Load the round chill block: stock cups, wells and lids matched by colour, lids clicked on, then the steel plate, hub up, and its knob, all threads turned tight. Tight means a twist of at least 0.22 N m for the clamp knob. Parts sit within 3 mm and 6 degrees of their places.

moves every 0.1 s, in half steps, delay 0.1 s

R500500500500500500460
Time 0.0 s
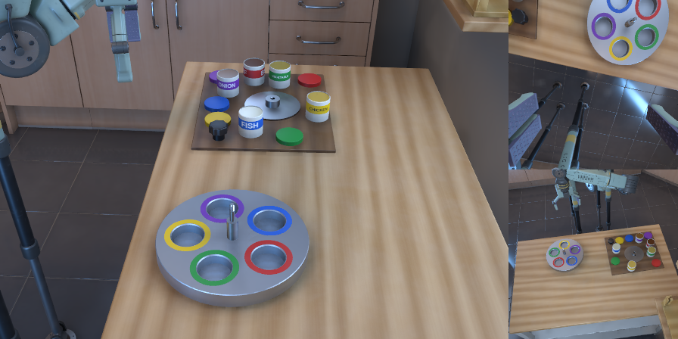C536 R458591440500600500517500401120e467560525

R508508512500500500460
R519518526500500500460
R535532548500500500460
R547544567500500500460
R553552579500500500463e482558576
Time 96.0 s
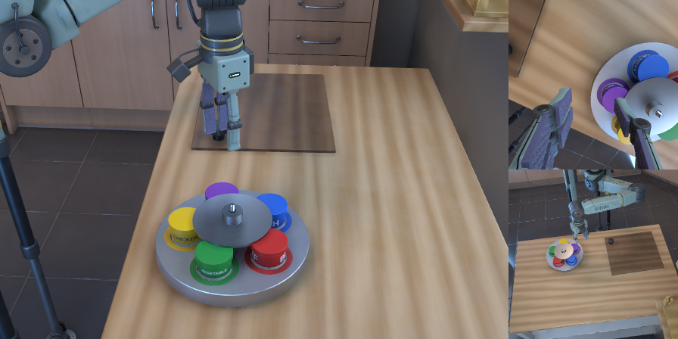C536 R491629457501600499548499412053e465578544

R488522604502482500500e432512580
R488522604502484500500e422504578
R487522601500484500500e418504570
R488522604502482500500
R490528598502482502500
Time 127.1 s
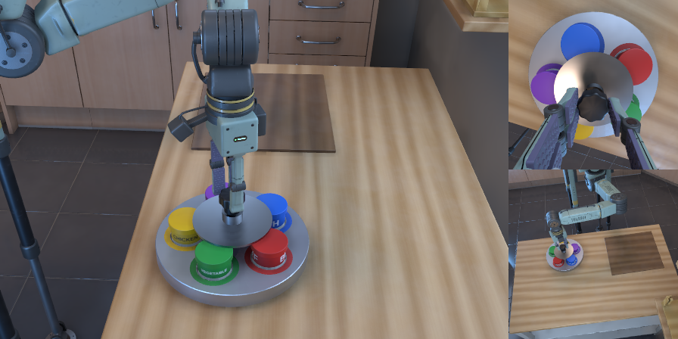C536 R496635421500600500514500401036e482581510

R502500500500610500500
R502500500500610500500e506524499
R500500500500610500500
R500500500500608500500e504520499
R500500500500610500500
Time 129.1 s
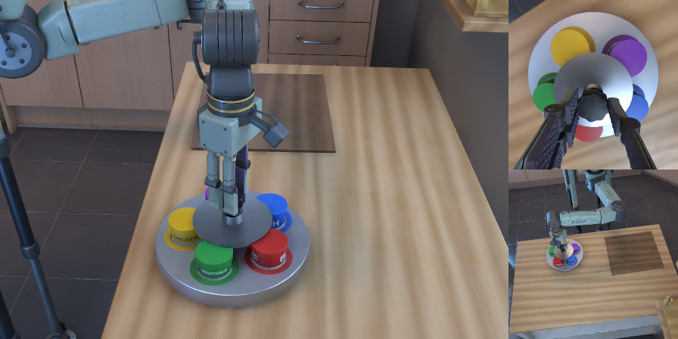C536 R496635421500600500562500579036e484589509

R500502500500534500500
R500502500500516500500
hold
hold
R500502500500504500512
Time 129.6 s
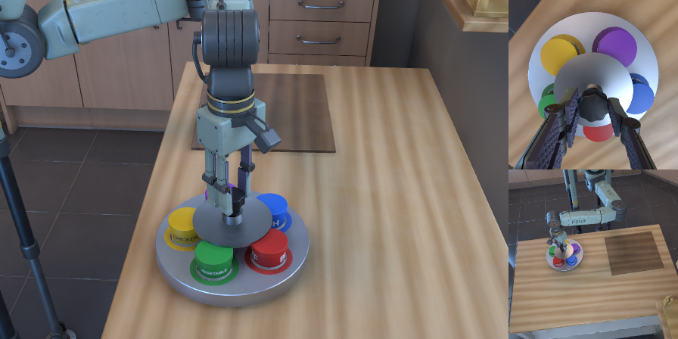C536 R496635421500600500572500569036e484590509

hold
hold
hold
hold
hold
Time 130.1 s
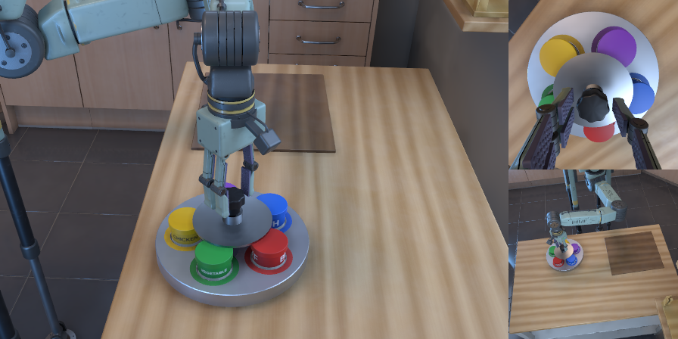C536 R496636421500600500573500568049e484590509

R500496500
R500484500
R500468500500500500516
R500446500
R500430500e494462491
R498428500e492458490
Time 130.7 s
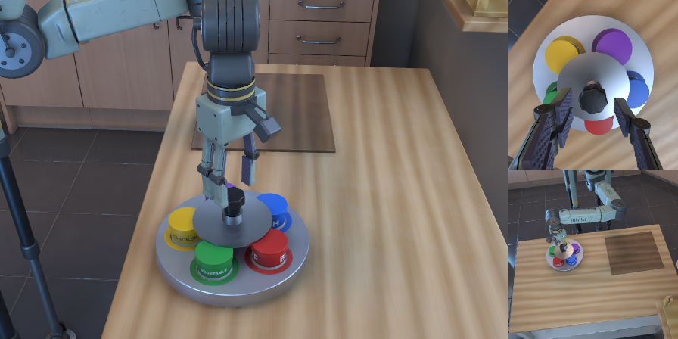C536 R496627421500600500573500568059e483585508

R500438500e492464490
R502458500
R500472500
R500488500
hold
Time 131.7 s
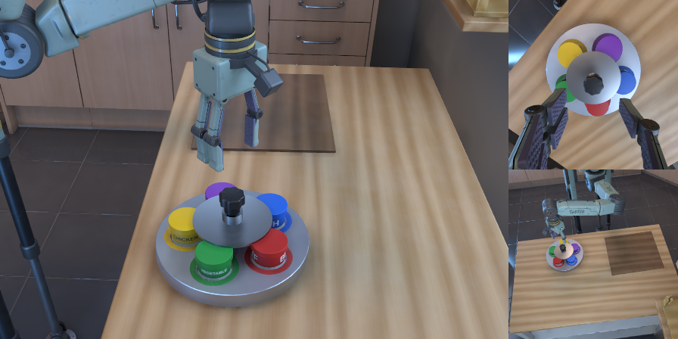C536 R496614421500600500573500568065e482579506

hold
hold
hold
hold
hold
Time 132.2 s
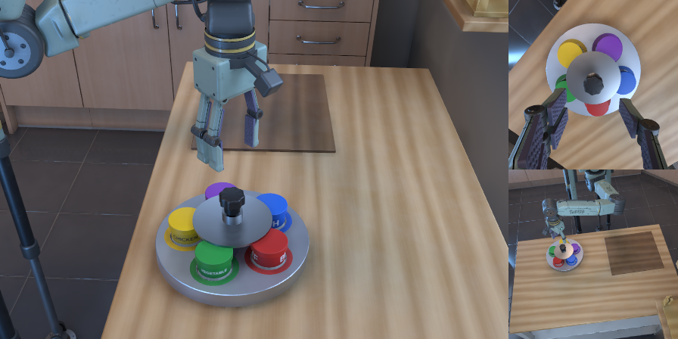C536 R496614421500600500573500568065e482579506

done
